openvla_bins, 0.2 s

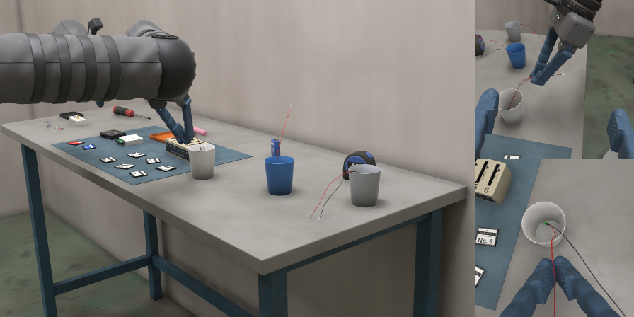R -119 -49 1407, 28 73 62, 86 10 -50, 0. L -266 -159 1463, 66 59 -47, -73 35 -59, 124. Camera 1296, -4 -96 -27

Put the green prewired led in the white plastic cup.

128 128 128 128 128 128 82 128 128 128 128 128 128 255
